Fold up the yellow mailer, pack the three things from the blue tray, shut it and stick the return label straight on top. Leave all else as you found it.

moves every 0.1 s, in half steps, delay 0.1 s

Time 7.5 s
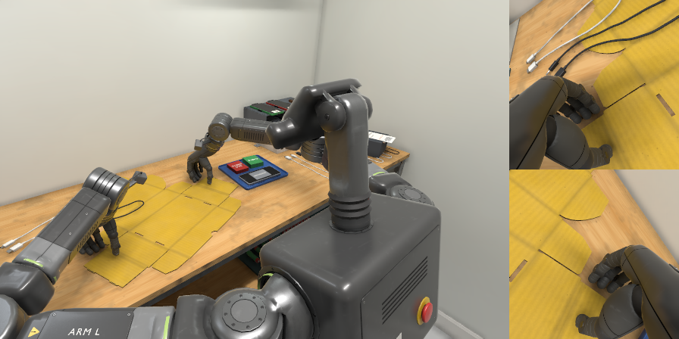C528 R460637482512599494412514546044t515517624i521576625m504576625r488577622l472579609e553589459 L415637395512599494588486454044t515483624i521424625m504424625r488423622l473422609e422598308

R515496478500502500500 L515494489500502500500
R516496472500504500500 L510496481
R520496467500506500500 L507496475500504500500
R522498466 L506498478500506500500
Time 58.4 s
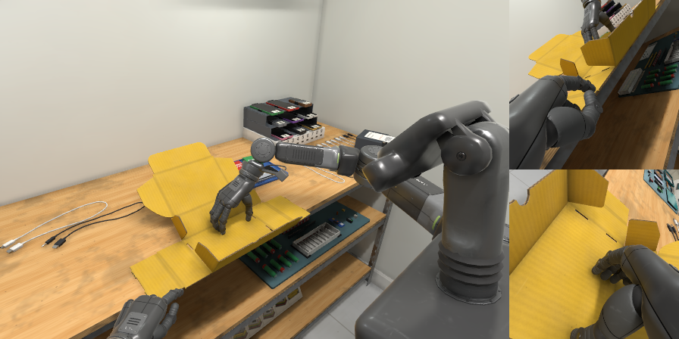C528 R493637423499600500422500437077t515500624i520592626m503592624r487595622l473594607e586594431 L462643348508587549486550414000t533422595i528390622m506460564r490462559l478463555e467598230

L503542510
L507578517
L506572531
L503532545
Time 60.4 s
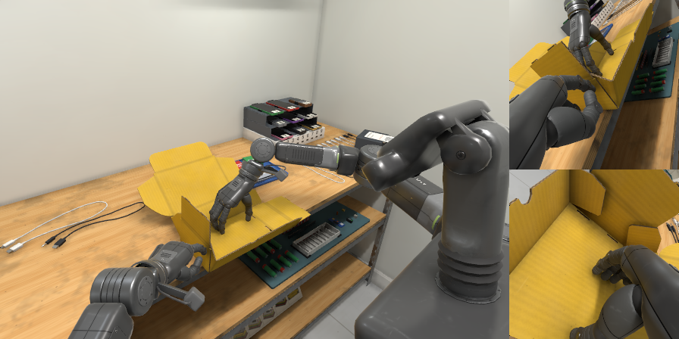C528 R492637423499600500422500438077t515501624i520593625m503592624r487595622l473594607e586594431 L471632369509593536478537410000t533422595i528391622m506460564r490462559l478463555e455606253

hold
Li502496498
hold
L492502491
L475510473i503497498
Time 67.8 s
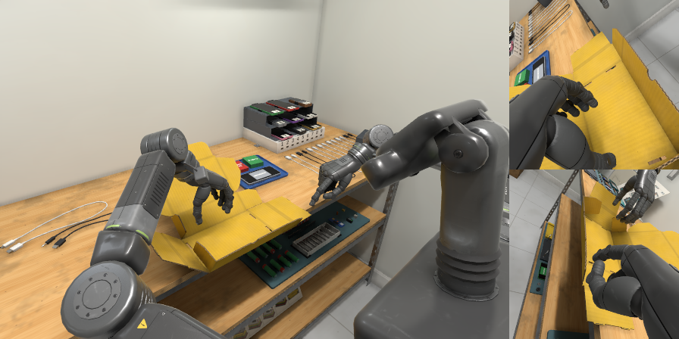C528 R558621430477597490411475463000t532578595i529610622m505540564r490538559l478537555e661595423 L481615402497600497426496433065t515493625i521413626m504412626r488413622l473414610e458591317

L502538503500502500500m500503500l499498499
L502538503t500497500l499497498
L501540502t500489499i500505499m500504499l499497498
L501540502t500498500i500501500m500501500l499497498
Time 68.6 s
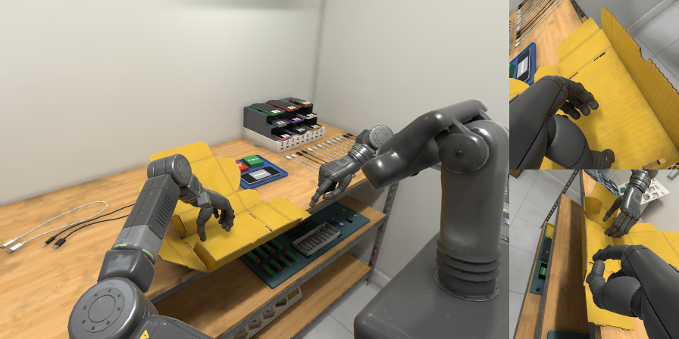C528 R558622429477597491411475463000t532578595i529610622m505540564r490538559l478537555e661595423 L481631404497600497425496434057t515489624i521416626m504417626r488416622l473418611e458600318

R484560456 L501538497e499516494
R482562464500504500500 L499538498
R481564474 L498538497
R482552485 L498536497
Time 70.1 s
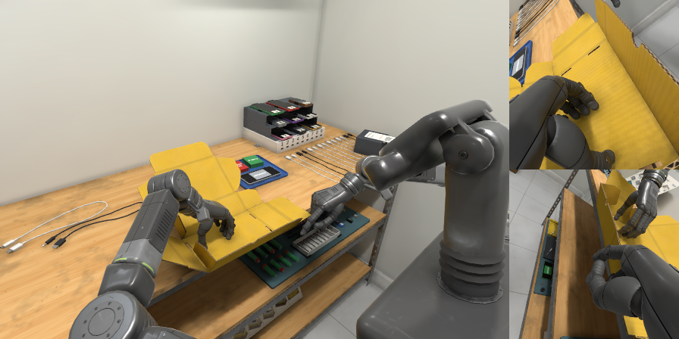C528 R553639421477597491410475465000t532578595i529610622m505540564r490538559l478537555e660598423 L482637405500600500425500434056t515489624i521418625m504418625r488416622l473418611e458605316

Li500495500
R495496503
R487490521 Li501495501m500496502
R477482544 Lm500496502
R464474558 Lt499502500i501495501
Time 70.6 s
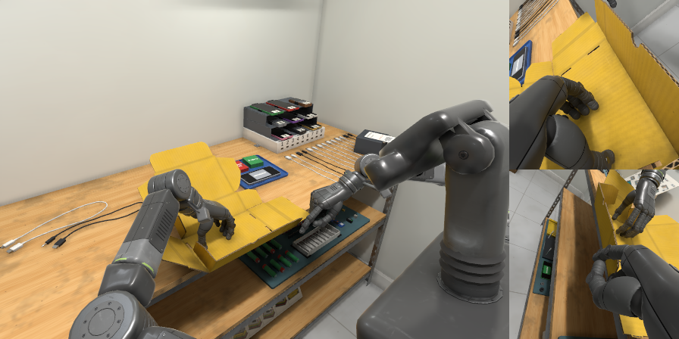C528 R552638423477597491410475465000t532578595i529610622m505540564r490538559l478537555e659598424 L482637404499600500425500434057t515489624i521418625m504417625r488416622l473418611e458605316

R451470558e444488530 Lt500501500
R439472547 Li500494501
R431478533 Lt500500501
R428488511i499501499 Lt500500501
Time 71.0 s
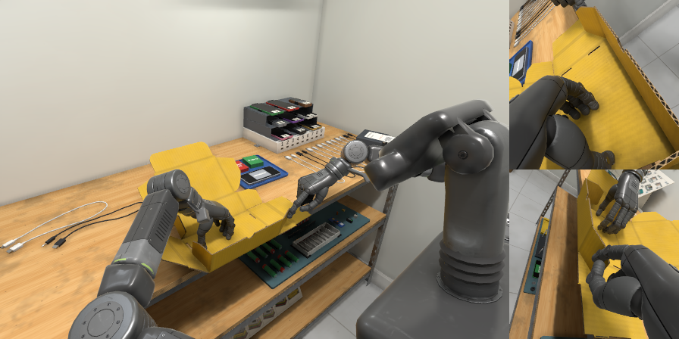C528 R542633433478597491410476464000t532578595i529609622m505540564r490538559l478537555e650597429 L481637404500600501425500434058t515490624i521418626m504416625r488416622l473418611e458605316

R430492494 Lt500499500i500494500
R437496471i499502499 Li500497500m500498501l499494498
R447500452i499503499 Lt501494499i500502499m500501500l499497498
R461508440e472490507 Lt501488499i500506500m500504500l499497498
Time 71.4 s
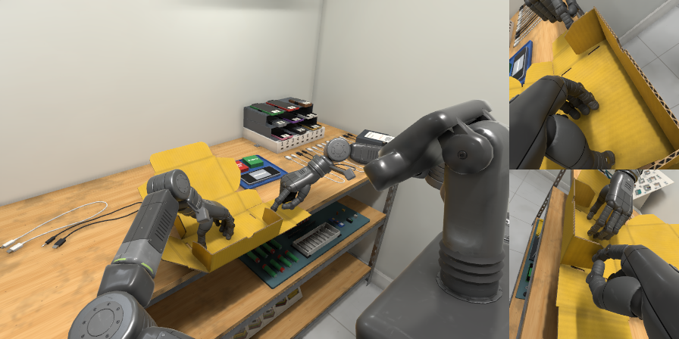C528 R530632431478597491410476465000t532578595i528608622m505540564r490538559l478537555e638596434 L481637404500600500425500434058t515490625i521418626m504416625r488416622l473416611e458605316

R473516437i500503499 Lt501487499
R488524435i501502499 Lt500491499i500503500m500502500l499497498
R501524446 Lt500498500i500501500l499497498
R508498486 L495532491494500506500t500503500i500499500m500499500l499497498
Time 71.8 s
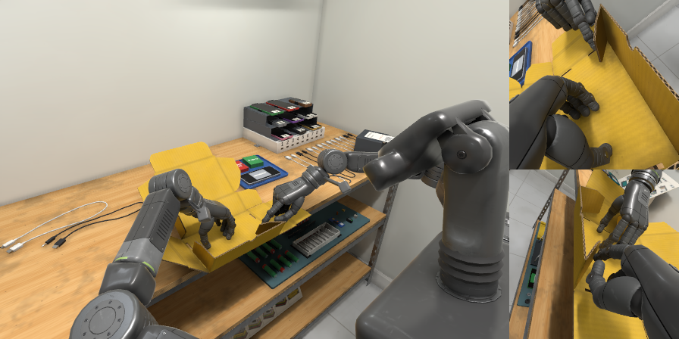C528 R525636420477597491410476465000t532578595i528611621m505540564r490538559l478537555e634595434 L482637405500600500425500434047t516482624i521420625m504419625r488416622l473417611e458605316

R511468531i501500500 Lt500504501m500499501l499497498
R512448560 Lt500505501i500499501l499496498
R508448567500502500500i501499501 Lt500506501i500499501m500499501l499496498
R496466576500506500500e488490503
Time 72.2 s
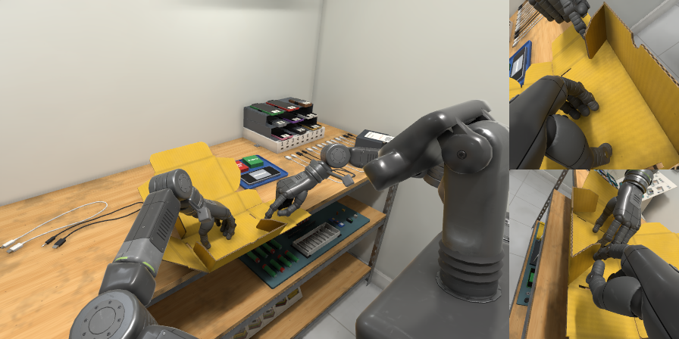C528 R528630425477597491410475465000t532578595i529611621m505540564r490538559l478537555e636595434 L482637405499600500425499434047t515481624i521420625m504419624r488416622l473418611e458605316

R487488586500510500500i500499501e480494505 Li500498501
R502504591502512499500
R528508592502514499500 Lt500505501
R554506586500514500500
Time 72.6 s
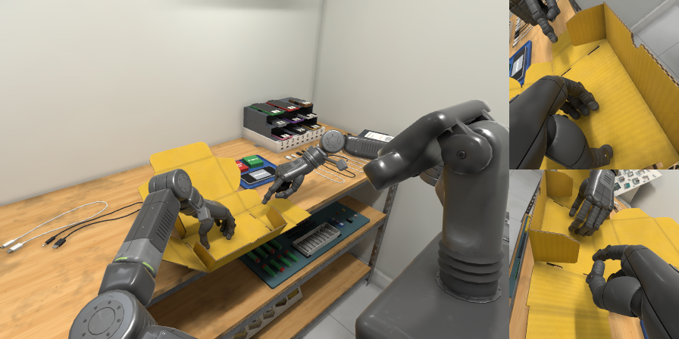C528 R528628442477597492408476471000t532578595i529610622m505540564r490538559l478537555e634594435 L482637405499600500425499434049t515483624i521419625m504418625r488416622l473417611e458605316

R565506580500514500500 Lt500505500
R542514580500510500500
R507524584502508499500e476506507
R471532581e440506516 Lt500503500
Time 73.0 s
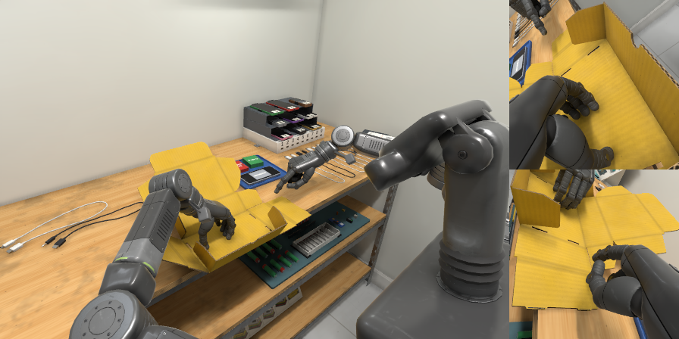C528 R537630458476597494406475478000t532578595i529610622m505540564r490538559l478537555e639597433 L482637405499600500425499434052t515486624i521419625m504418625r488416622l473417611e458605316

R454532573502504499500e424508516
R440532564500504500500e410514515
R432530551
R433526520502496499500 Lm500499501
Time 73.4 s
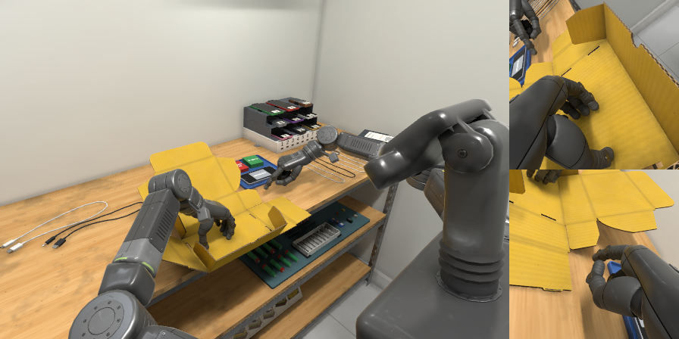C528 R529636472476597494405475481000t532578595i529610622m505540564r490538559l478537555e626598436 L482637405499600500425500434053t516486624i521419625m504418625r488416622l473417611e458605316

R439518491502490499500
R447514473502486499500 L496532493
R454512469500484500500
R480500473501482502500
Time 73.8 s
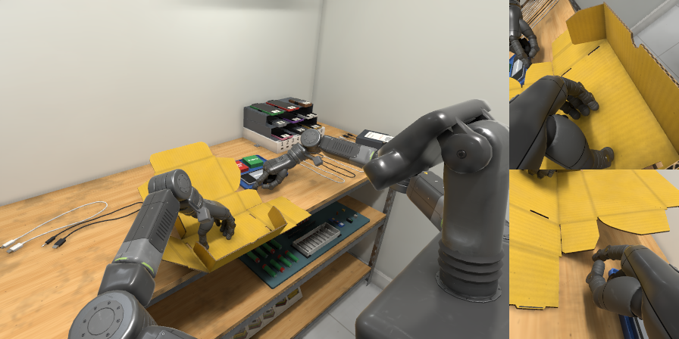C528 R518641471477597493406476474000t532578595i529610622m505540564r490538559l478537555e612601437 L482637405499600500425500434053t516486624i521419625m504418625r488416622l473417611e458605316

R507488473500482500500
R526470469500488500500i500501499e534484503
R527456459i501501499e548476503
R518450448i501500499e551474501
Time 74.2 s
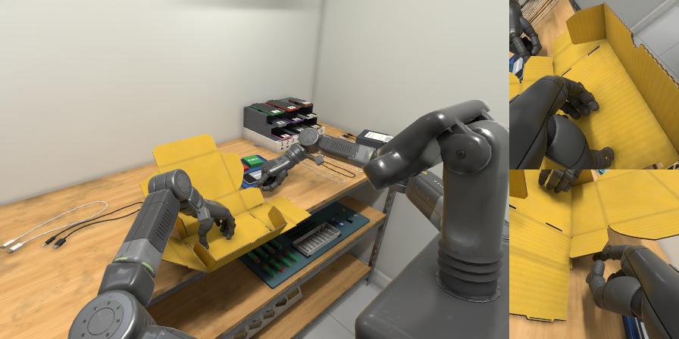C528 R519638465477597491409476465000t532578595i528610621m505540564r490538559l478537555e611601437 L482637405499600500425500434053t516486624i521419625m504418625r488416622l473417611e458605316

R506454439
R490468434i501500500 Ll500497498
R473478437i501500500 Ll500497498
R456490447 Ll499497498
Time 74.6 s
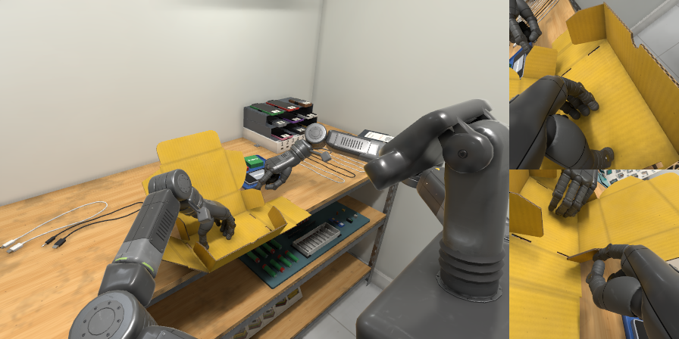C528 R520631456477597491409476465000t532578595i528609621m505540564r490538559l478537555e620596437 L482637405499600500425500434053t515486624i521419625m504418625r488416622l473417611e458605316

R442502455 Ll499497498
R435516468i501501500e452500500
R436530477i501501500
R446540490i501501500
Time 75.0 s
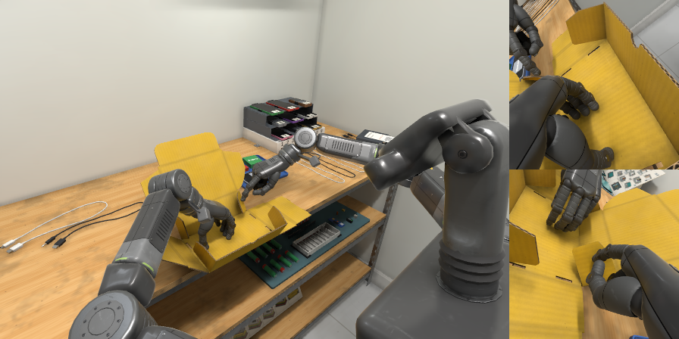C528 R509631447478597491409476465000t532578595i529608622m505540564r490538559l478537555e614596437 L482637405499600500425500434053t516486624i521419625m504418625r488416622l473418611e458605316

R455542498i500502500
R471530503
hold
Ri499502499
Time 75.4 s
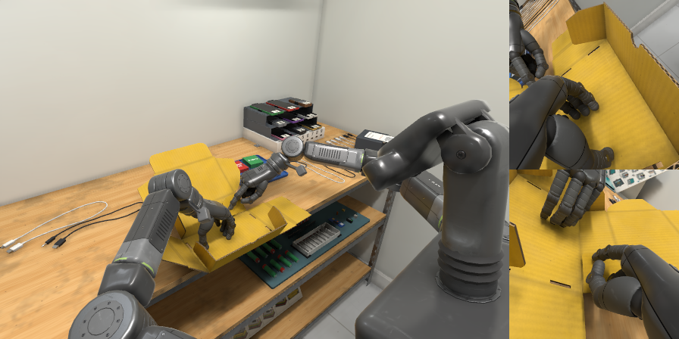C528 R501638446477597490410475465000t532578595i530611622m505540564r490538559l478537555e606599436 L482637405499600500425500434053t516486624i521419625m504418625r488416622l473418611e458605316

hold
hold
Ri499500500
hold
R500500500i499499500
hold
Ri500498500
R499502498i500497501
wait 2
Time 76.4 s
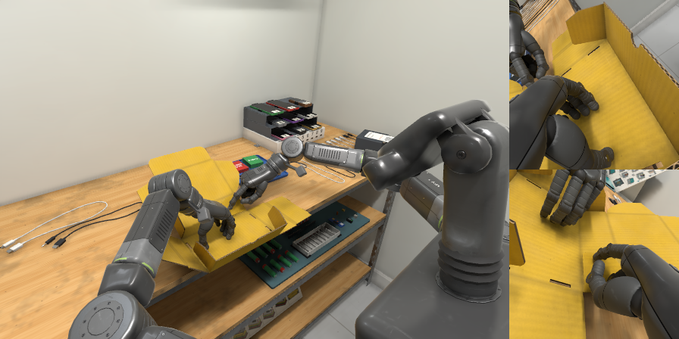C528 R501638446477597491410475465000t532578595i529611620m505540564r490538559l478537555e606599436 L482637405499600500425500434053t516486624i521419625m504418625r488416622l473418611e458605316

R536476491i499497501
R574452485
R605438490e605468502
R609450502i500501500e601476495
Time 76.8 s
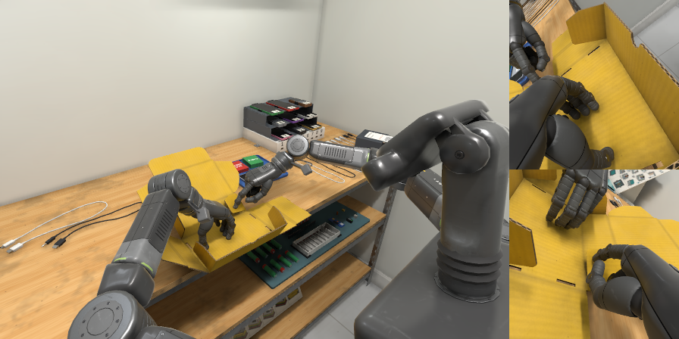C528 R508634445477597491410475465000t532578595i528609621m505540564r490538559l478537555e613598437 L482637405499600500425500434053t516486624i521419625m504418625r488416622l473418611e458605316

R612466518e598488490
R613480532e589500486
R609492545e581506484
R604500548500502500500e572508481
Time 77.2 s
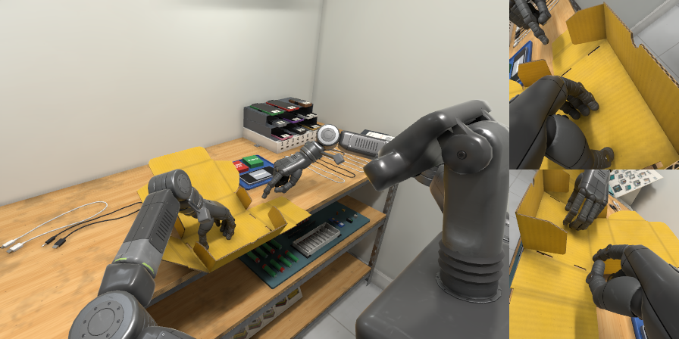C528 R529627448477597491410475465000t532578595i528610621m505540564r490538559l478537555e632595435 L482637405499600500425500434053t515486624i521419625m504418625r488416622l473418611e458605316

R591514514499510505500e590514471
R575518473496520514500e608514456
R564528442497526518500
R557530435496528521500
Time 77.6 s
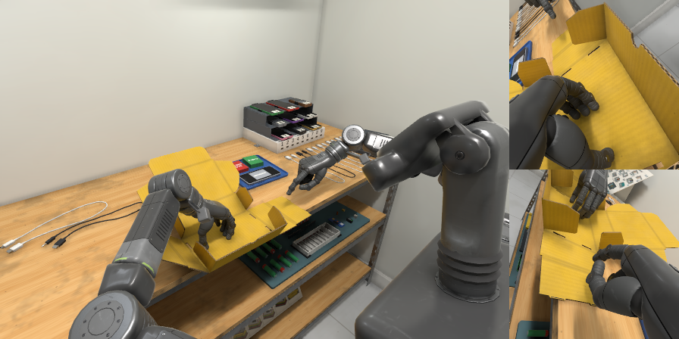C528 R547629451473596492409471471000t532578595i528610621m505540564r490538559l478537555e649597430 L482637405499600500425500434053t516487624i521419625m504418625r488416622l473418611e458605316

R550540430496528521500
R540546429496528521500
R526554429496528521500
R516554435495526519500
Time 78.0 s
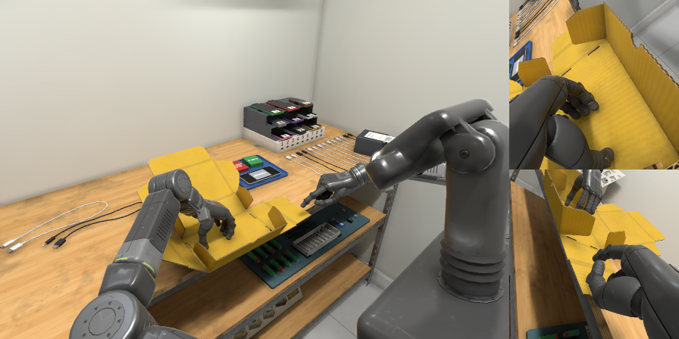C528 R557636439458591496410458489000t532578595i528610621m505540564r490538559l478537555e669598417 L482637405499600500425500434053t515487624i521419625m504418625r488416622l473418611e458605316

R507538457498518513500
hold
hold
hold
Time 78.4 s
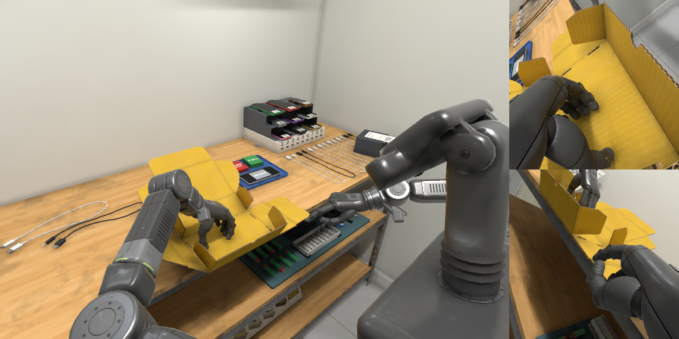C528 R559643430450586501414450501000t532578595i528610621m505540564r490538559l478537555e676598410 L482637405499600501425500434053t515487624i521419625m504418625r488416622l473418611e458605316

hold
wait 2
R496498500
hold
hold
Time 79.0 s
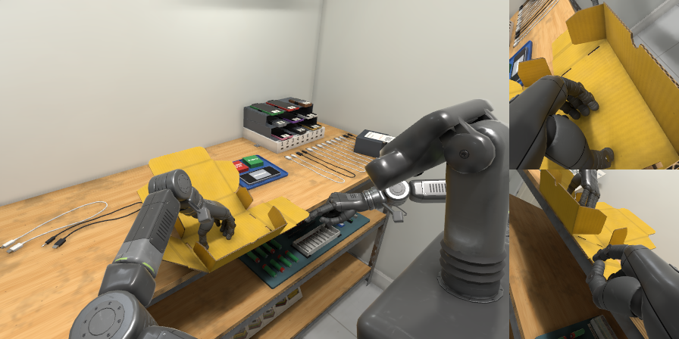C528 R559643430450587501414450501000t532578595i528610621m505540564r490538559l478537555e676598410 L482637405499600501425500434053t515487624i521419625m504418625r488416622l473418611e458605316

R497500499
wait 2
R491542496
R483578494
R468572497
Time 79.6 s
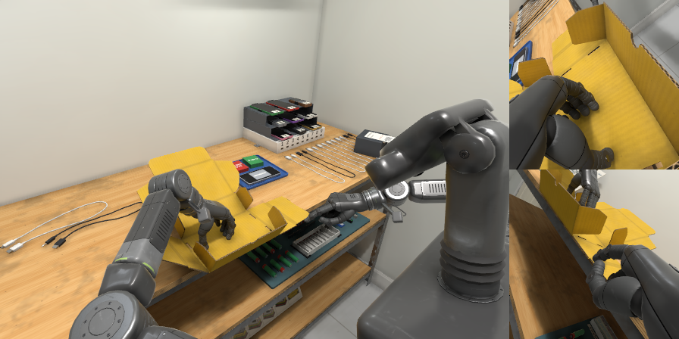C528 R558645430450586501414450501000t532578594i528610621m505540564r490538559l478537555e675598411 L482637405499600501425500434053t515487624i521419625m504418625r488416622l473418611e458605316

R456532507
R447504512500500500500
R449494511
R468478509500498500500
